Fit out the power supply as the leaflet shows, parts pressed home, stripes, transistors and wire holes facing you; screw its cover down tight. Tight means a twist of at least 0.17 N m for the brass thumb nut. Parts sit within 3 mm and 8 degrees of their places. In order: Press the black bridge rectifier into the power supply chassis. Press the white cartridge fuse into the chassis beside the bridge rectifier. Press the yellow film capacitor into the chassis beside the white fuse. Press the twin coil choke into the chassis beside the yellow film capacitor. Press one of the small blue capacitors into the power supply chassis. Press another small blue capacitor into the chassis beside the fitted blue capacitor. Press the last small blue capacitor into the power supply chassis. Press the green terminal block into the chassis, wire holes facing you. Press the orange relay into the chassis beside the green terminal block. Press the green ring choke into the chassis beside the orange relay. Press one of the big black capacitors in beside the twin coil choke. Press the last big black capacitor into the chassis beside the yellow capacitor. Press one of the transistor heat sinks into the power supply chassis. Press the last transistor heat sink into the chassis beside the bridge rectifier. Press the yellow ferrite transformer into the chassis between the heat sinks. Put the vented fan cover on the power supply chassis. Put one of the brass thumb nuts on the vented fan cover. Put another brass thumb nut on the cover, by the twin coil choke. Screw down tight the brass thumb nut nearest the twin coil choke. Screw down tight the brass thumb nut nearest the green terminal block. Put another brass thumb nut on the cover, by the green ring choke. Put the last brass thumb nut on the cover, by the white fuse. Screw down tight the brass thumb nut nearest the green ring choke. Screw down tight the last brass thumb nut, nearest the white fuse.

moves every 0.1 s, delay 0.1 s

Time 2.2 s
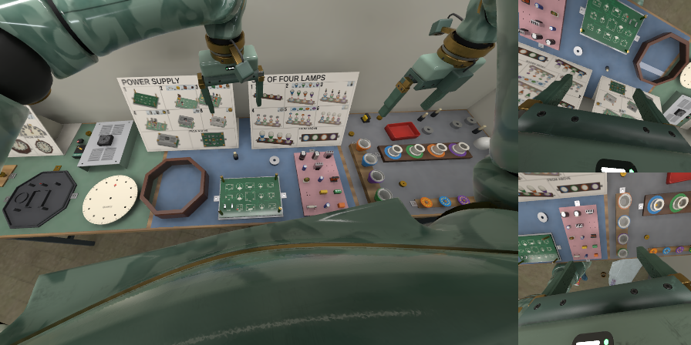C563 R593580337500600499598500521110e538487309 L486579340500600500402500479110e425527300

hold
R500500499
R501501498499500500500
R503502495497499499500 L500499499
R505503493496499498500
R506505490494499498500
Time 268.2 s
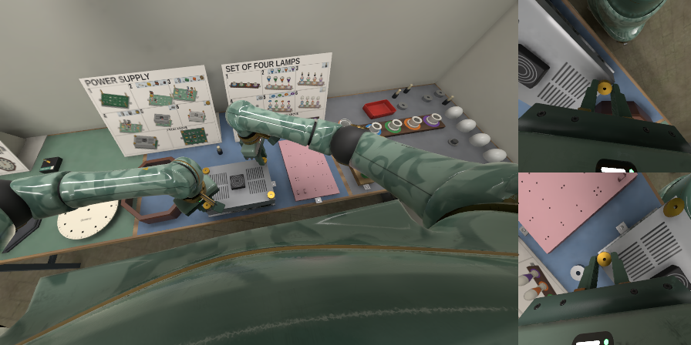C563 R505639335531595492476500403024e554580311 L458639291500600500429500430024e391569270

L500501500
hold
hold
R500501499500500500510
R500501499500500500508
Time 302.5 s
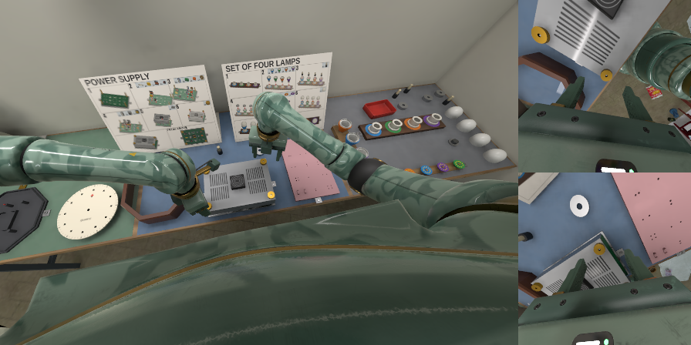C563 R508628332499600501599501487070e567594297 L456628291500600501552500415070e390549280

R548475465499474499500e564470506 L460472491500472500500
R546479465499474499500e556475496 L462477491499474501500
R537483471499478499500 L469483493499479501500
R526489480498485499500 L479488496500486500500
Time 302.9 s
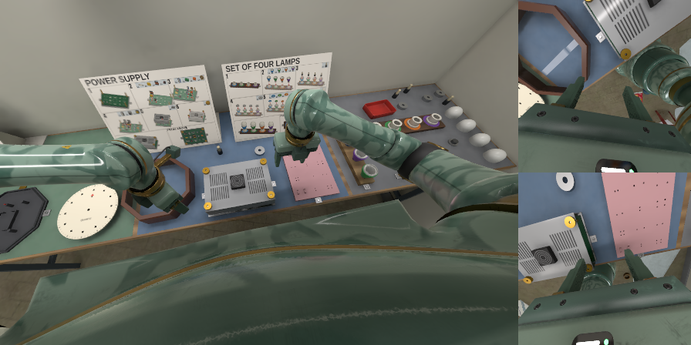C563 R527617319500600502597500523070e592582300 L441616288500600500579500439070e377539267

R516494488498492499500 L487493498500492500500
R507498494499496500500 L494497499
L498500499499499501500
R500500500
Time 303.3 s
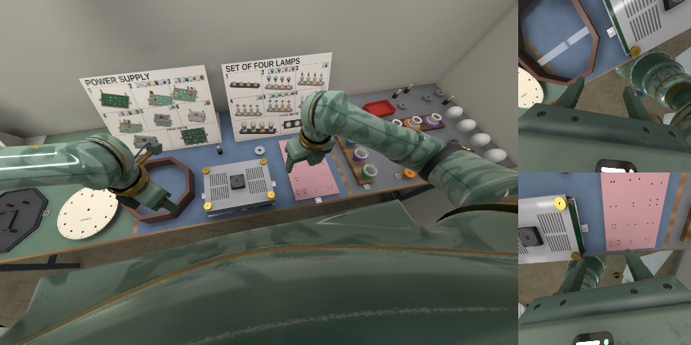C563 R532615315500600500594500533070e600579298 L436614287500600500585500447070e372536260

hold
hold
hold
hold
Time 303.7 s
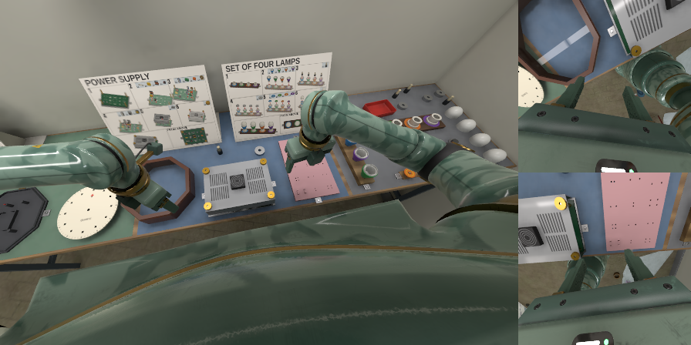C563 R532615315500600500594500533070e600579298 L436614287500600500585500447070e373536260

hold
hold
hold
hold
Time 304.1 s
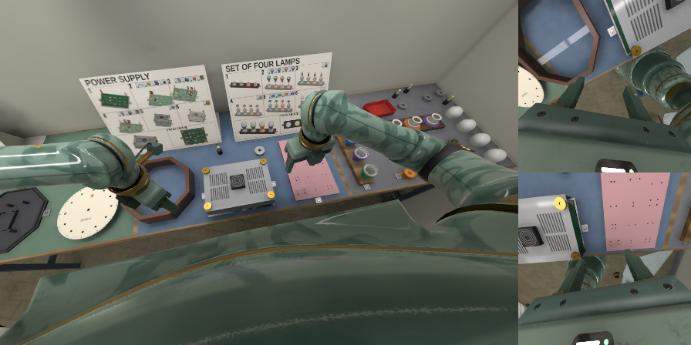C563 R532615315500600500594500533070e600579298 L436614287500600500585500447070e373536260

hold
hold
hold
hold
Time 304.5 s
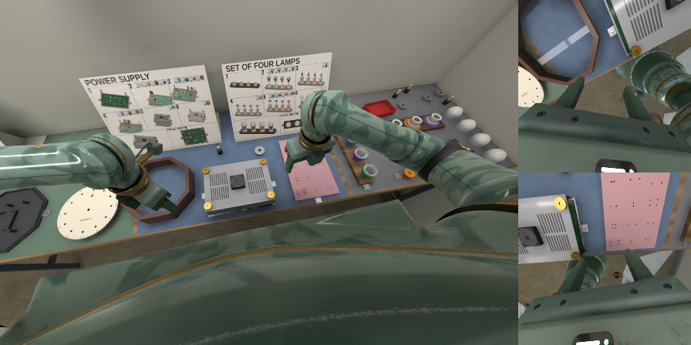C563 R532615315500600500594500533070e600579298 L436614287500600500585500447070e373536260

done
